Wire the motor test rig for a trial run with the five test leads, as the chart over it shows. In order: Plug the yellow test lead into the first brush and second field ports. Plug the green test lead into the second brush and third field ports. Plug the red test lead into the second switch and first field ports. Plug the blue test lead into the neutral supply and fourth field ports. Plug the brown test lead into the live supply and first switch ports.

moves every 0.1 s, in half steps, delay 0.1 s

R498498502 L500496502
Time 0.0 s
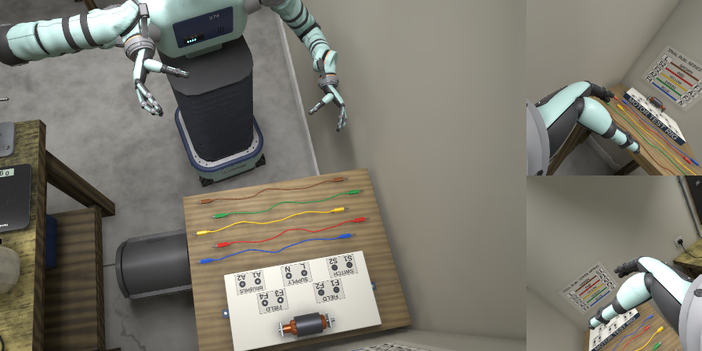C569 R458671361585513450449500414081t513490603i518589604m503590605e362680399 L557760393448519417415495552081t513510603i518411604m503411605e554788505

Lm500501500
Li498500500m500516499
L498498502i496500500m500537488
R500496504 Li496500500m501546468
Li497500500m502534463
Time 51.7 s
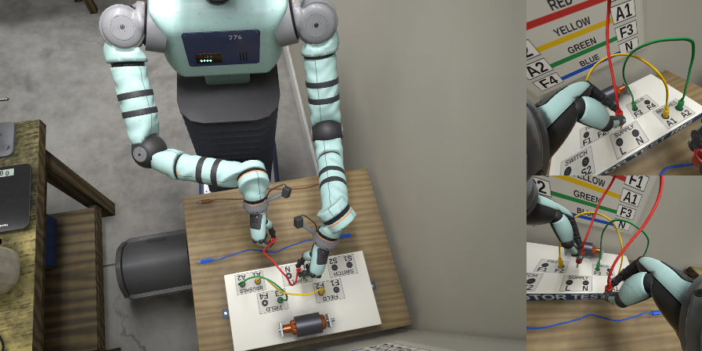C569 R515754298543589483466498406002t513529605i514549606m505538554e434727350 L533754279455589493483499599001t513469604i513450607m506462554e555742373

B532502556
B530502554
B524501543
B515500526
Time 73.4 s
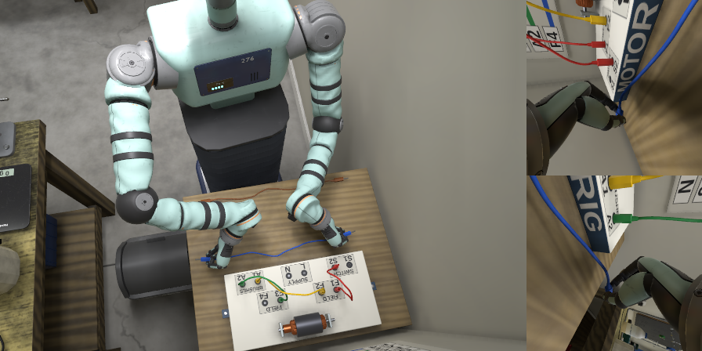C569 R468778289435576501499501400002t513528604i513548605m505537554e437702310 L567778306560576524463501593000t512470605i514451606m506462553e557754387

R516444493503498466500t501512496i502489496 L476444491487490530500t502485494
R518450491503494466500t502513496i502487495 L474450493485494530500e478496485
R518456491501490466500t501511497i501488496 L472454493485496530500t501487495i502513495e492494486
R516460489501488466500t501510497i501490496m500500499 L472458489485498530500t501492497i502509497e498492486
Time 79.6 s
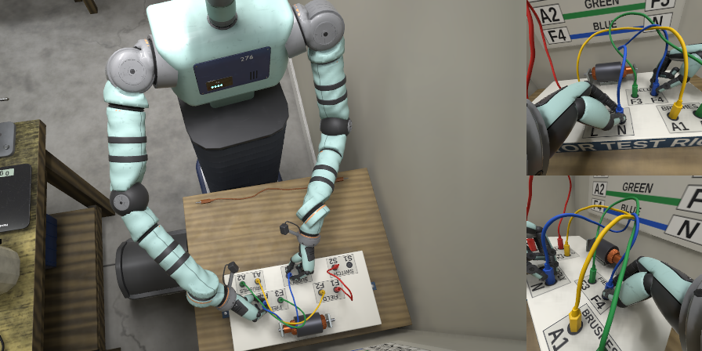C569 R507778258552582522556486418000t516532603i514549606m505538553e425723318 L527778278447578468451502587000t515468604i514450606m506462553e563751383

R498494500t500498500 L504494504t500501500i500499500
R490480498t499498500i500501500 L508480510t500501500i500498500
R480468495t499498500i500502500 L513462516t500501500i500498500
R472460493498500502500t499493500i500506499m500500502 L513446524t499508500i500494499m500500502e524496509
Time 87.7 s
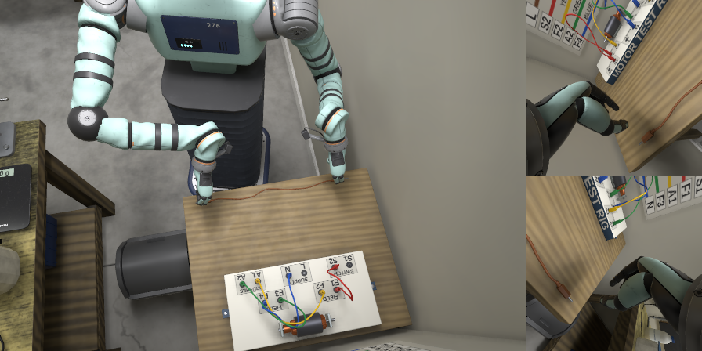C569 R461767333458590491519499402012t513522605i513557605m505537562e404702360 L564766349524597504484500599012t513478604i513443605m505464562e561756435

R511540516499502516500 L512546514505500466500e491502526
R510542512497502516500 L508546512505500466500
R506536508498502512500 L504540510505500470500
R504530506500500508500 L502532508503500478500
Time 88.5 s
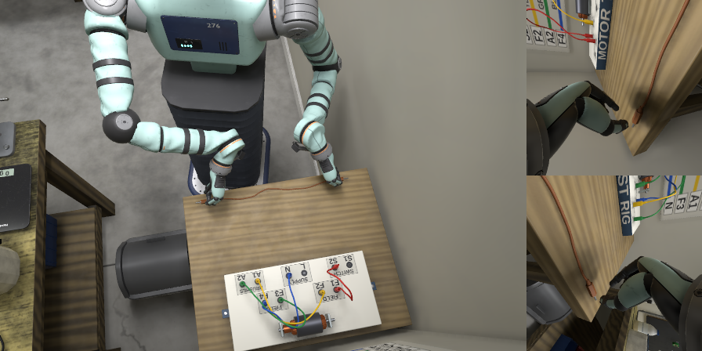C569 R464781337442581491516500401012t513522605i513557605m505537562e419710363 L568781353558581509484501599012t513478604i513443605m505464562e561755442

hold
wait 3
R496498500 L496498502
hold
R496496502 L496496502
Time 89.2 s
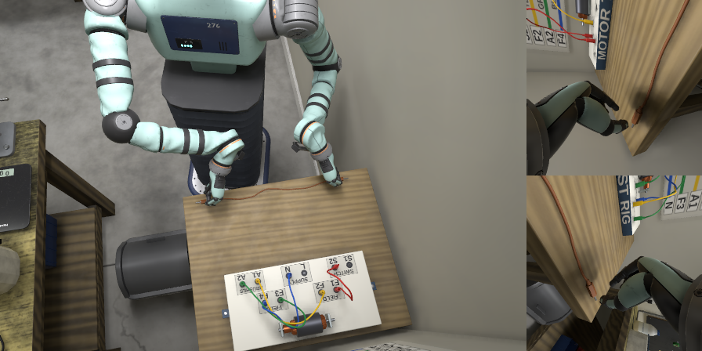C569 R464781337442581491516500401012t513522605i513557605m505537562e419710363 L568781353558581509484501599012t513478604i513443605m505464562e561755442

hold
hold
hold
R500512502495498516500 L498510504505500484500
R502528504493496530500 L498524506507500470500
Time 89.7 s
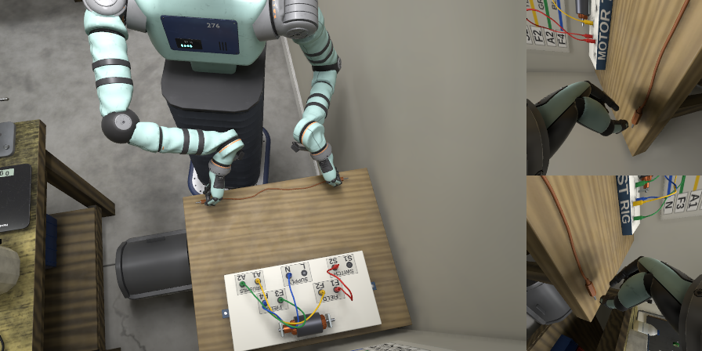C569 R464781337442581491516500401012t513522605i513557605m505537562e418710363 L568781353558581509484501599012t513478604i513443605m505464562e560756442

R504534504495496530500 L498532504505500470500
R502534502495498522500e537540527 L498534502503500478500
R500530504498498512500e517538525 L498530502500500488500
R498520504e505526516 L498520504500500494500
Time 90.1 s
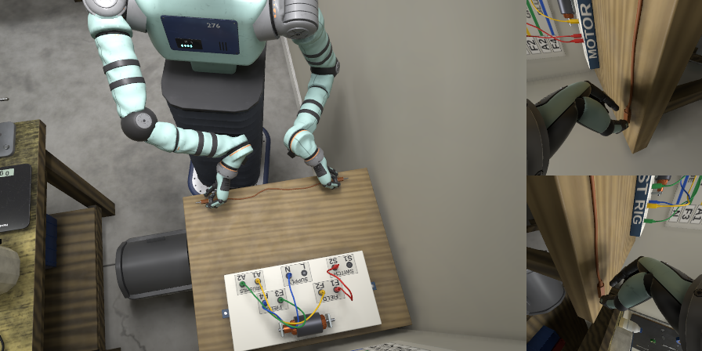C569 R464788336427567486518500402012t513522605i513557605m505537562e428718368 L568788354573567512484500599012t513478604i513443605m505464562e559756440

R498508502e502512508
hold
R498500502500500500500 L498500502
Lt501501500
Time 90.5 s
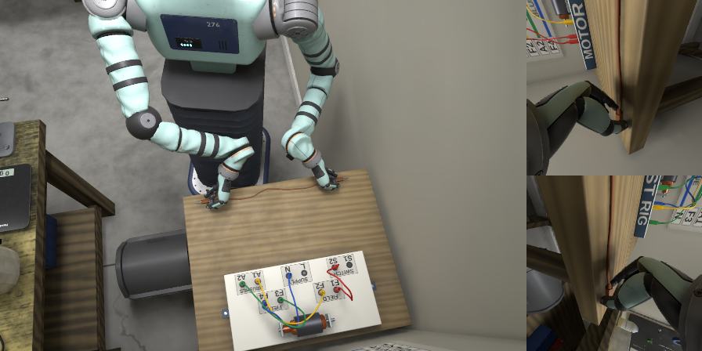C569 R464790337426566486519500402012t512522605i512557605m505537562e429721370 L568791354575565512484500599012t512477604i513443605m505464562e559756440

Rt501504500i500497500 Lt501498500i500503500
Rt501506500i501495500 Lt501496500i500505500
hold
Rt501506500i501493500 Lt501495500i501507500
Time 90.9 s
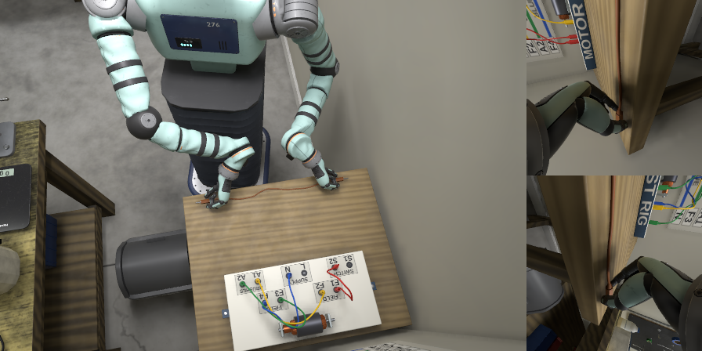C569 R464790337426565486519500402010t512524605i512556606m505537562e429721370 L568791354575565512484500599011t512477604i512443606m505464562e559756440

Rt501506500i501493500 Lt501496500i501507499
Rt501506500i501492500 Lt501496500i501508499
Rt500506500i501490499 Lt500496500i501509499
Rt501502499i502489498 Lt500495500
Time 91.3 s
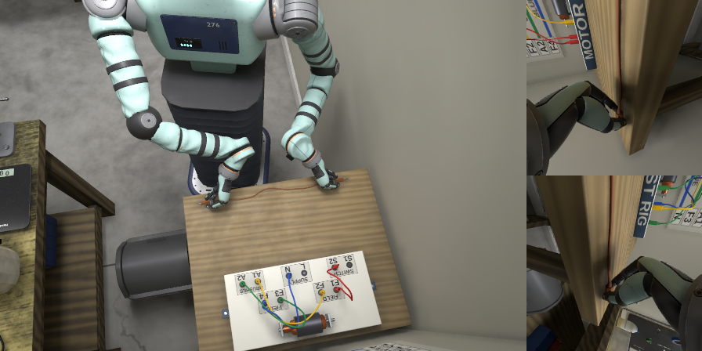C569 R464790336426565485519500402002t512530605i512554607m505537562e429721370 L568790354575565512484501599005t512472605i513446606m505464562e559756440

Rt501505498i502490497 Li501509499
Rt501509496i502486495m500500498 Lt501498499i501507498
Rt502513495i503484494m500500497 Lt501494498i502511497m500500499
Rt501512496 Lt502490496i503515494m500500497
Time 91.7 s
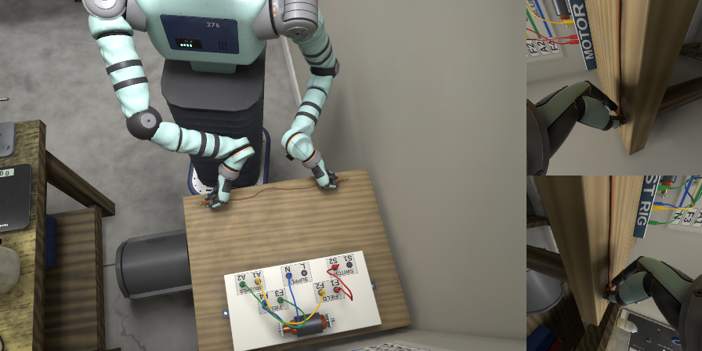C569 R464790336426565485519500402000t513532605i513552607m505537562e429721370 L568790354575565512484501599002t512470605i513448607m505464562e559756440

Rm500500497 Lt502489496i503516494
Ri503484495 Lm500500497
Rm500500497 Lm500500497
Lt501489497
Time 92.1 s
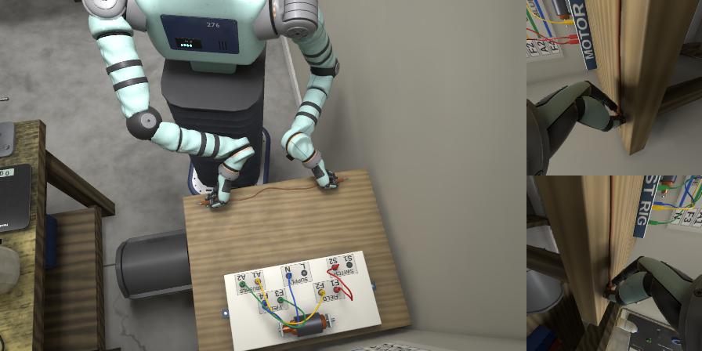C569 R464790336426565485519499402000t513533604i513552607m505537558e429721370 L568790354575565512484501599000t513469604i513450606m505463559e559756440

Lt501490497m500500497
R498500504t501512496i503482494m500500498 L498498502t501488496i503516494
R498488502502506496500t501513495i503481493m500500498e490506500 L498486502500492504500t501487495i503517494m500500498
R498470500502514492500m500500498e482510499 L494470498500484508500i503517494m500500498
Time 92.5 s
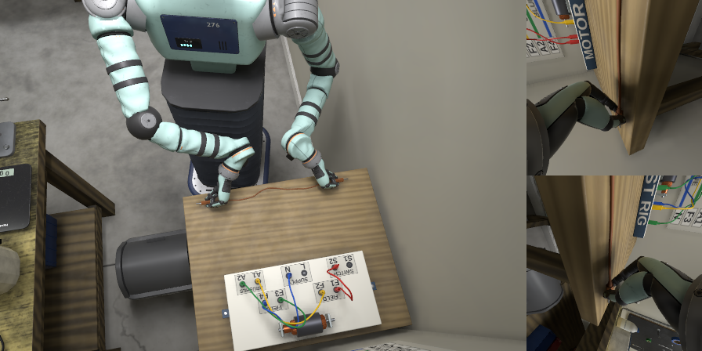C569 R464790337426566486518500402000t513532605i513551607m506537555e429721370 L568790354574566513483500599000t513469604i513450606m505463556e559756440

R498450496502522486500t501512496i503484495m500500498e482492489 L490450492496478512500m500500498
R496438492501524482500t501514495i503484494m500501498e485470479 L484438489493474518500
R500436490501520476500i503483494 L480434485493476522500m500499498e447518456
R502438490501514472500 L475436483491480526500e464510451
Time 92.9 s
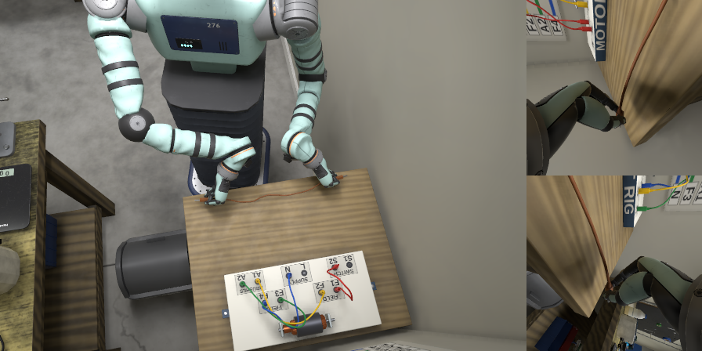C569 R465780335433574498503500400000t512531605i514550606m506538553e425719368 L566780352563575522466500594000t513470604i514451606m505463554e549760435

R502442488501508468500t502515495i502484494 L471440479487484530500e476506449
R502444486501504466500 L469444477485490530500e482504449
R502450486501500466500 L467448475485494530500t501488496i501513495e486500453
R503456484501496466500e446496496 L465452473485496532500t501492498i500509497e490498454
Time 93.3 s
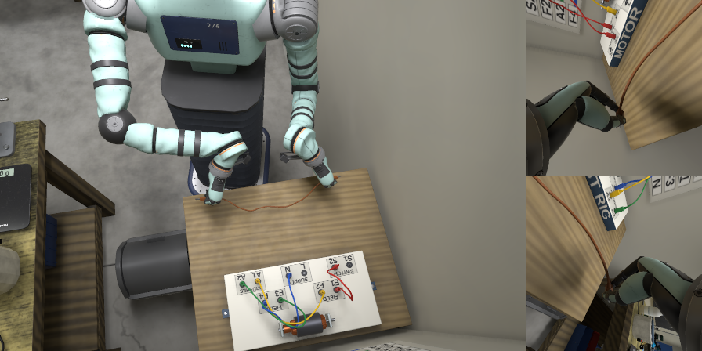C569 R466768332454589502498501400000t513531605i513550606m506538552e416712363 L559768347542589520457500590001t513470604i514451606m505462553e543762424

R503460480499494466500t501511496i502488496e446504502 L463458469485498532500t501493498i500508498m500500501e493496456
R501466478499494464500t501510497i502489497 L461464467483498529500t501492498i501508498e495494456
R503468474501494464500t501509497i502491497 L457466461483498531500m500500502e501492456
R505472472501492466500m500500501 L455470454483498531500e507490456
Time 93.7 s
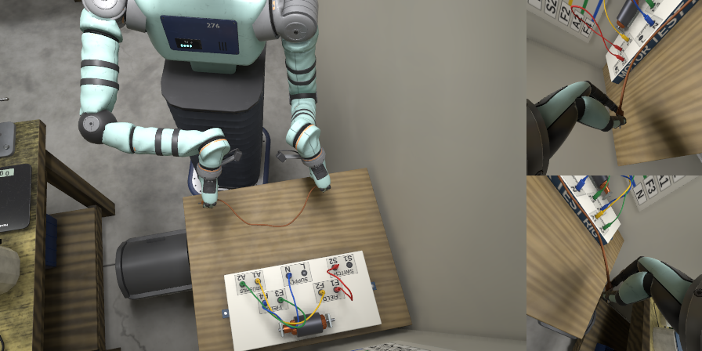C569 R468760327479598501503501400001t513531605i513550607m506538552e404711363 L550760339519598509455501589002t513470605i513450606m505462553e541761415

R505476468501492466500i501491497 L456476449483498531500t501491497i502509497e515486458
R507480464503492464500t501510497i501490497m500499501 L452480444483498531500t501490497i502511497e511486460
R507484462503492464500t501511496i501488496 L450484440483498529500t501489496i502512496m500500499e499488462
R505488460503492466500t501513496i502487496 L450488440485498528500t501487495i502513495e493490466
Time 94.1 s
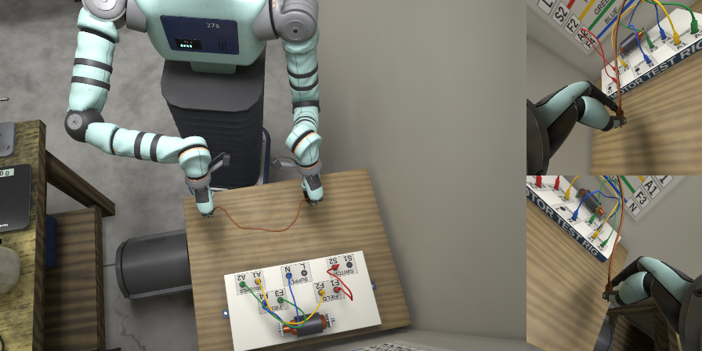C569 R471756319505600503509502400000t513531605i513550606m506538554e395712364 L539756326495600497453500588001t513470605i514451607m505462554e542759405

R503490466501494472500t501514495i502485495m500500499 L456490447485498526500t501486495i502515494
R503494474501496478500t502515494i503484494 L467492459487498520500t501485494i502515494m500500499
R502496486500498488500t501514495i502485495 L483496479t501485495
Rt501509497i502489497 Lt501488496i502513495
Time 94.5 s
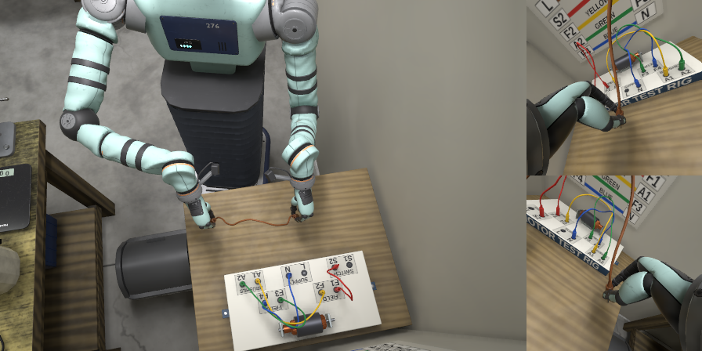C569 R472754312524597505514502401000t513531605i513550606m506537553e391714366 L529754315479597488452500587001t513470604i513451606m505462553e541757399

Rt500507498i501491497m500500501 L500498502498500502500t501492497i502509497
Rt501508497 Lt501493498i501507498
Lt501492498m500500501
Rm500500501
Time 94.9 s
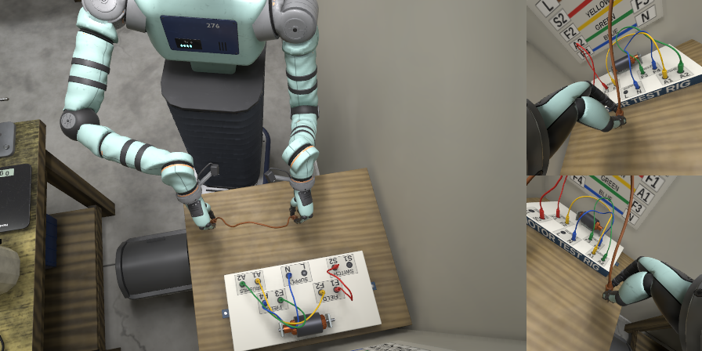C569 R473754312524597505514501401001t513531605i513550606m506537554e391714366 L529754314478597487452500587002t513471605i513451606m505462553e541757398

hold
R500498504
hold
hold
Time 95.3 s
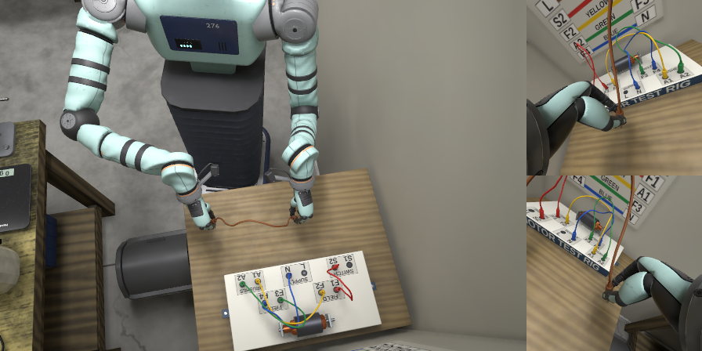C569 R473754312524597505514501401001t513531605i513550606m506537554e391714366 L529754314478597487452500587001t513470605i513450606m505462554e541757398

R500498502
hold
hold
B502501504
B510502516
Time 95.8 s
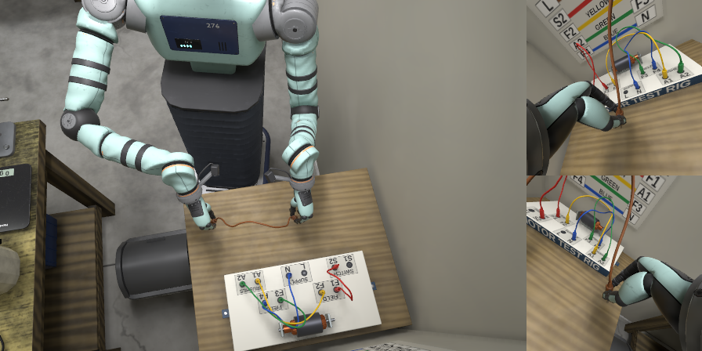C569 R473755312524597505514501401001t513531604i513550606m506537554e391714366 L529754314478597487451500587001t513470605i513450606m505462554e541757398

B520505533
B528508548
B534510558
B538510564
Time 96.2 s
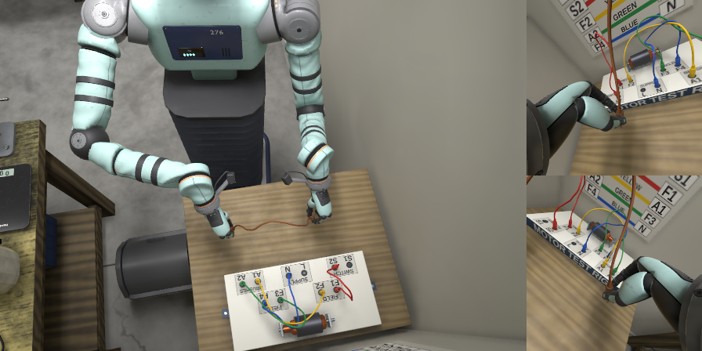C569 R489754304524597507525501403001t513531605i513550606m506537554e400714352 L545754313480597485442501581001t513470605i513450606m505462554e546757397

B539511565
L500494506 B536511561
B530509551
B522506538
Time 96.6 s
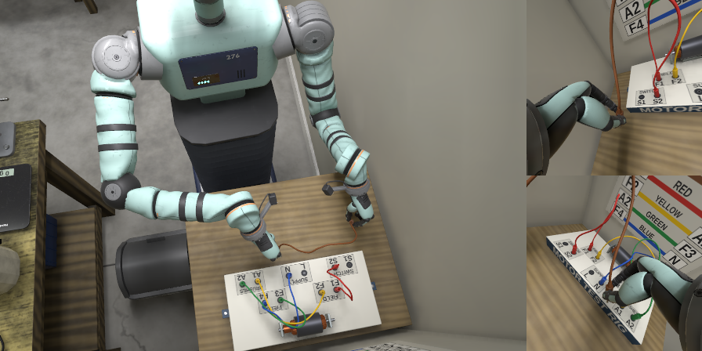C569 R519755292522597512543502410001t513531604i513550606m506537554e422714323 L572755311483597482427500569001t513470605i513450606m505462554e556757396

B513503522
L492492508500500498500
L492492506
hold
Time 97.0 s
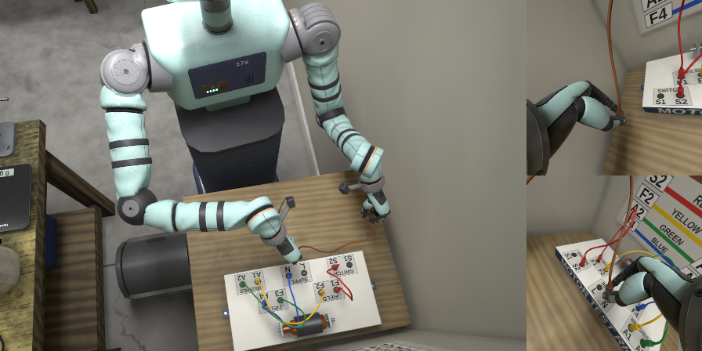C569 R528755291521597513548502412001t513531604i513550606m506537554e432714313 L580754314484597481424500565001t513470605i513450606m505462554e560757396

hold
hold
Lt499492497m500501501
hold
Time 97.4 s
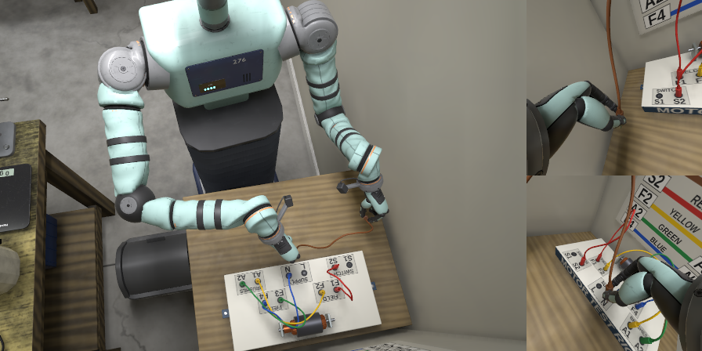C569 R527755291521597513548501412001t513531604i513550606m506537554e432714313 L579754314484597481424500565001t513470605i513450606m505462554e560757396

Rt500509498
hold
R500496496502498494500 L492496490496500504500
R509498484506496488500 L489498468490500508500
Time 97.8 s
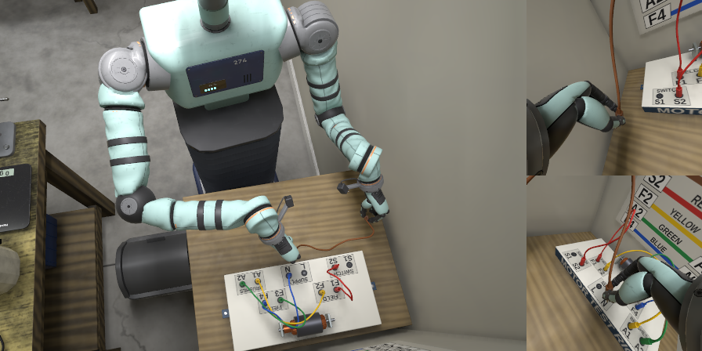C569 R527754291522597513548501412001t513531605i513550606m506537554e432714313 L579754313484597480424500565001t512470604i513450606m505463555e560757396

R515502474511494484500 L488500448486498512500
R519502469513494480500 L484502433481498515500t502492498i502509497
R523502465513494474500t500510496 L480504427479498517500t502490497i502511497e513488478
R523504463515492472500t500511496i502489497 L480506425477498519500t502489496i502512496m500499499e517486481
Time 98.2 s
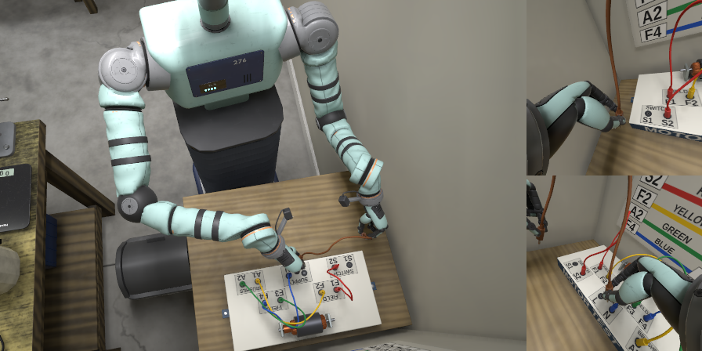C569 R532755285533592523552502415001t513531605i513550606m506537554e432715314 L576755300474592469423500564001t512470604i513450606m505463555e560755392

R519512467515494472500t501512495i502488496m500500499 L484512433475498521500t501487496i501513496e508492486
R517522473515496472500t501513495i502486495 L486522445473498521500t501486495i502514495m500499498e500498496
R509538484511498478500t501514495i502484495 L491538468479498515500t502485495i503516494
R500552496506500486500t502516494i503484494 L496552490486498510500
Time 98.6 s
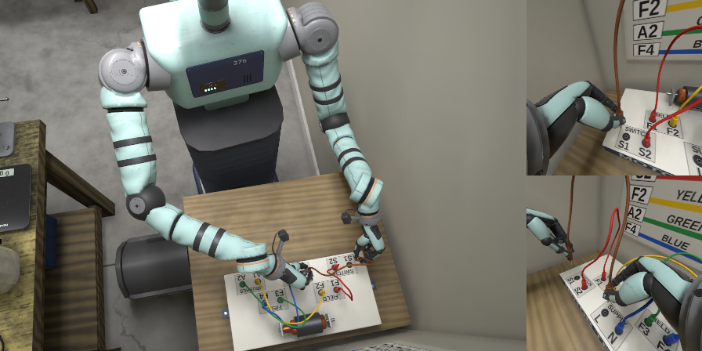C569 R537759278549580535556501417000t512531604i513550606m506537554e436719316 L573759286462580454422499563001t512469604i513451606m505462553e562753389

R498548502t501514495i502485495 L498548502492500504500
R498532502500500498500t501509497i502490497m500501499 L498534504t501489497i501512496
R498518504t501508498i502491498 L498518502t501493498i500508498
R498506502m500500501 L498506502m500501501
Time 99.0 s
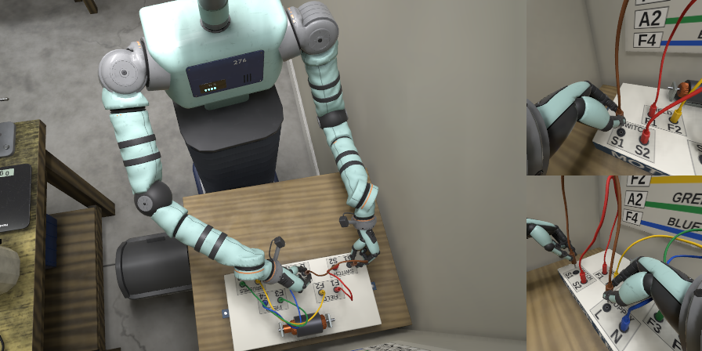C569 R537769278553577537557501418001t512531604i513550606m506538553e438725320 L572769285460577450422500563001t512470605i513451606m505462553e561755393

Rt501509497i501491497 Lt501492497
hold
hold
hold
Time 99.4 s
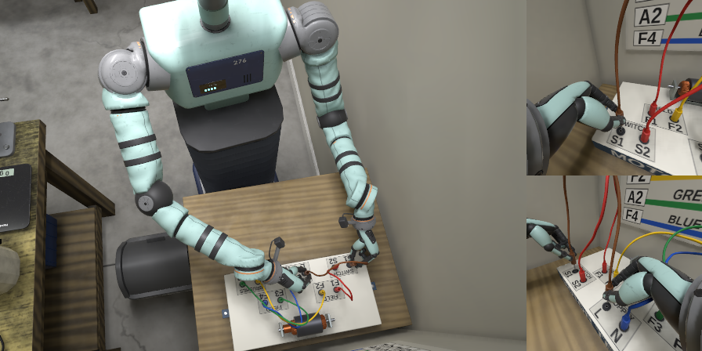C569 R537770278553577537557501418001t512531605i513550606m506538554e439725320 L572770285460577450422500563001t512470604i513450607m505463554e561755393

hold
hold
hold
hold
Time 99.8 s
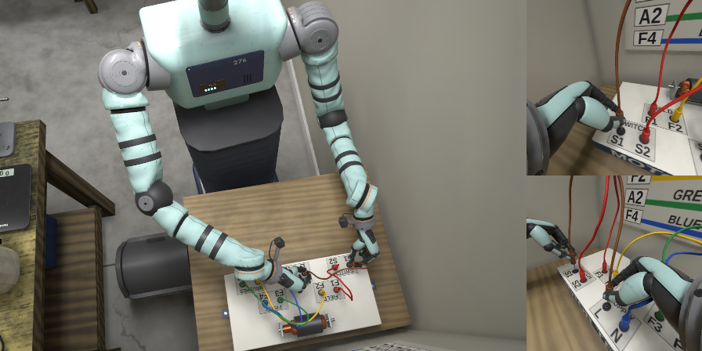C569 R537769278552577537557501418001t512531605i513550606m506538554e439725320 L572770285460577450422500563001t512470604i513450607m505463554e561755393

hold
R498496504
hold
R498500506498500500500 L498500504496500500500
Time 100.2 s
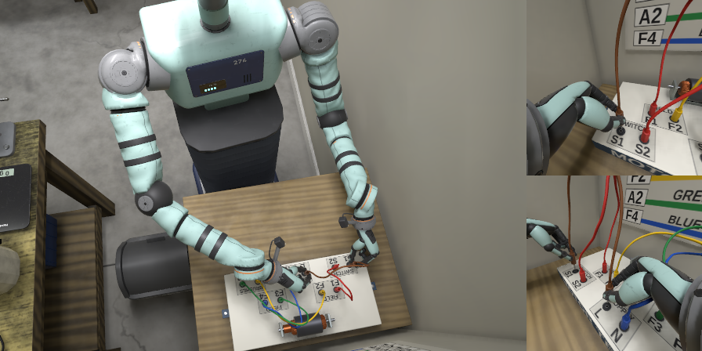C569 R537769278552577537557501418001t512531605i513550606m506538554e439725320 L572770285460577450422500563001t512470604i513450607m505463554e561755393

R498504510494500500500 L496502506494500498500
R498508510 L496506506494500496500
R498510506498502500500 L496508504
R498512504t501508498i502490497m500500501 L498510502
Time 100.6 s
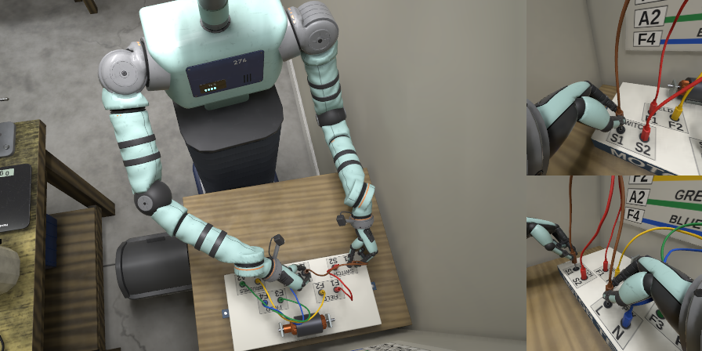C569 R537771279552578534556498417001t512531605i513551606m506538554e438726321 L572771285461576448422503562001t512470604i513450607m505463554e561756395

R498512502 L498512500
R498506502
hold
hold
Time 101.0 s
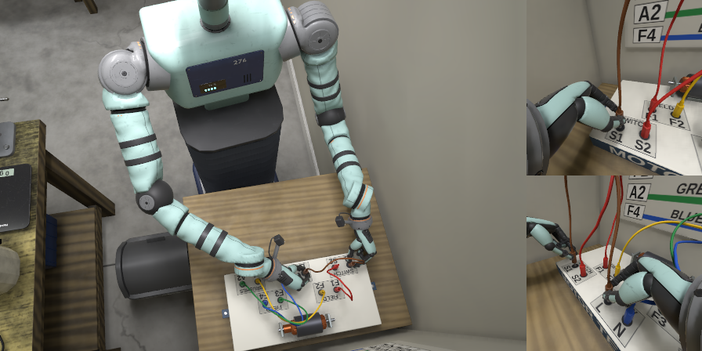C569 R537774279553578534556498417001t513531605i514550606m506538555e439727322 L572773285461576448422503562001t512470604i513450607m505463554e560756395

hold
L500498502
hold
hold
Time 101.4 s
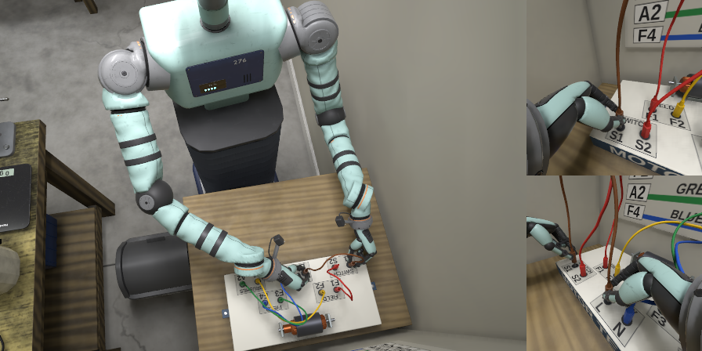C569 R537774279553578534556498417001t513531605i514550606m506538555e438727322 L572773285461576448422503562001t513470604i513450607m505463554e560756395

hold
R500500502t501510497i501488496 L498500502t501491497i502511496m500500502
R500502502t501516494i502483493 L498502502t502485495i503516493m500500501
R498506502t502520492i503479491m500500499 L498506502t502479492i504522490
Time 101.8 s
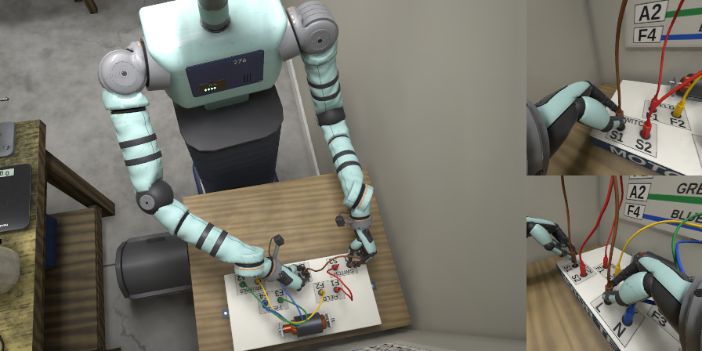C569 R537774279553578534556498417001t513531605i513550606m506538555e439727322 L572774286461576448422503562001t513470604i513451606m505463555e560756395

R498510502t503524490i505475489 L498510500t503475489i505525488m500500499
R498512502t503528487i505472486m500500498 L500514500t503472486i505528485
R498514502t503531484i505469483 L500514502t504469483i506531482m500499498
R498514502t504534481i507466480 L500514502t505466480i508534479
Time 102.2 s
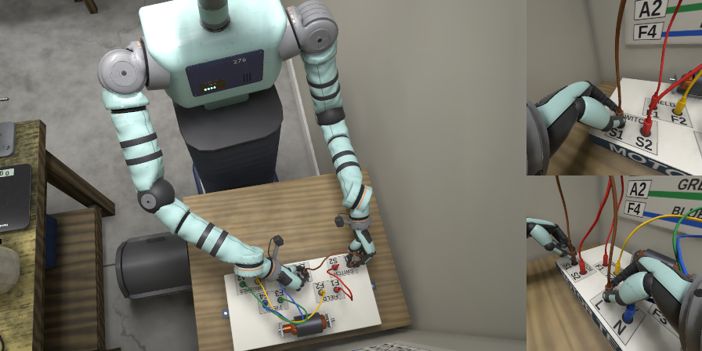C569 R537776279553578534556498417000t513531605i514549606m506538553e439728322 L572776286461576447422504563000t513469604i514451606m505463554e560756396

R498518502t505536478i508463476 L500516502t505464478i508537476
R498520502t505537477i508462474 L500520502i508537475
R498522500 L502520502
R498516500 L502516502
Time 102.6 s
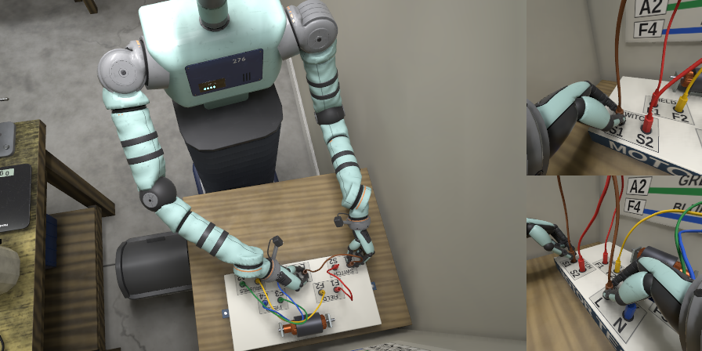C569 R536778279553578534556497417000t514532604i514549606m506538553e441729323 L572777286461575447422504562000t514468604i514451606m505462553e560756396

hold
hold
hold
hold
R498508502t503535479i507463476 L500508502t501477489i504526487
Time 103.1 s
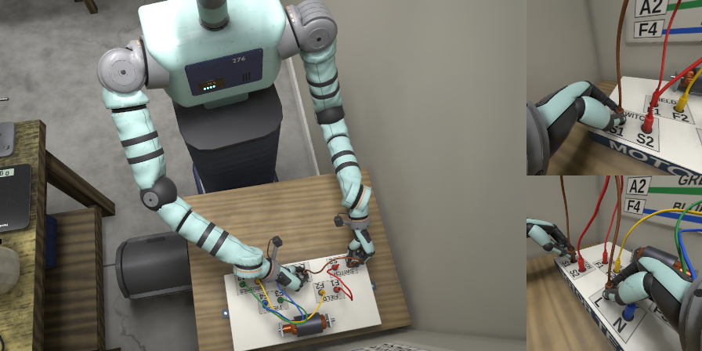C569 R536778279554578533556497417000t515533604i514550606m506538553e441729323 L572778286461575447422504563000t515468604i514451606m505462553e560757396

R498500502t501521489i504475487m500499502 L500502502t500496499i500505499
R498498502t499501498i500496497m500499503 L500500500t500501500i500499500
R496494502t499490500i499507499m499500506 L502494504t500501500i500499500
R486478498t499490500i499508499m500500505 L506478514t500501499i500498499
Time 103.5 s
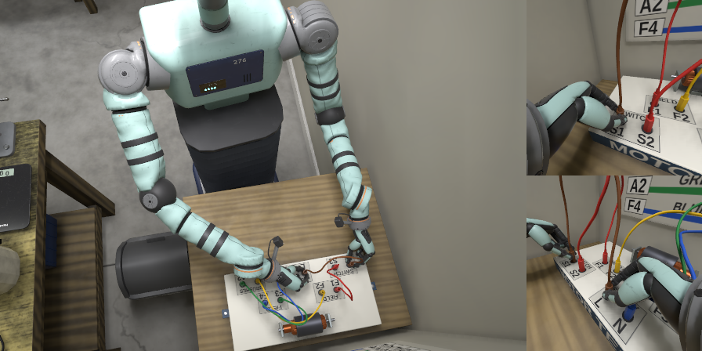C569 R536778279553578534556498417001t514530604i514550605m506537555e440729323 L572778286461576448422504563003t516471604i514449606m505462553e560757396

R476456493t499490501i499507500m500500503 L511462524498500498500t500501499i500498499
R468434499t499496500i499503500m500500502 L513448532492500498500t499506500i499493500m500501502
R466420507m500500502e447470474 L511440536488500496500t498507501i499494500m500501503
R469414521t500501500i500499500 L507440536482500493500i499497500m500500505
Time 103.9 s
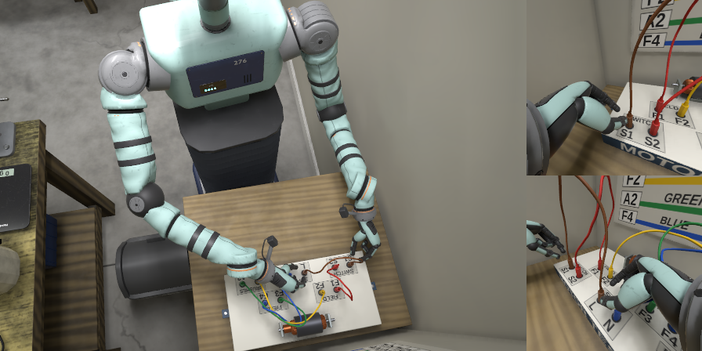C569 R531767278553578533556498417014t513521604i512558605m505537560e433727320 L575769291463574445422507562008t515474604i513445606m505462554e562757400

R477414535m500500502 L499444536478500491500m500500505
R482426555 L492450546476500491500t499501500e500508554
R488438574 L490458558476500491500e496510568
R491456588 L486464570476502491500m500500502
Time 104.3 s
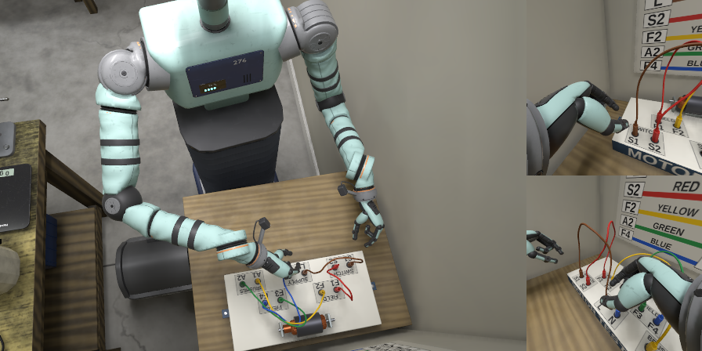C569 R527750287553578533555498417013t513522604i513557605m506537562e421721316 L575757300467567433423522560012t514478605i513443606m505463559e562759411

R493470594 L483470577478502493500
R497480588 L486476574482500493500m500500502
R499490576 L488484564486500496500
R500496558 L490490548490500498500m500500501
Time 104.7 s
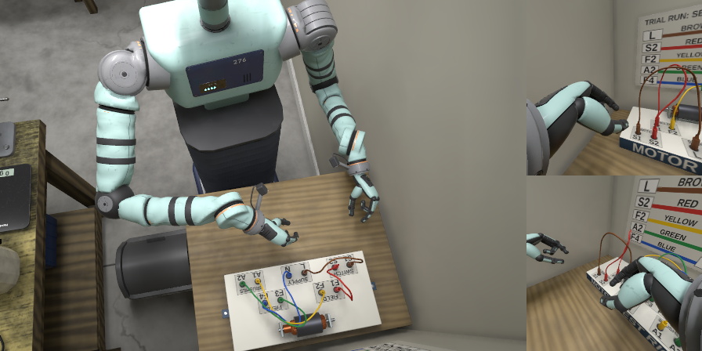C569 R525745306553578533555498417013t513522604i513557605m506537562e416723318 L572751316471558424425535556012t513478604i513443606m506463561e558760428

R499498540 L493492532492500498500m500500501
R499498522 L495496518
hold
L498498504
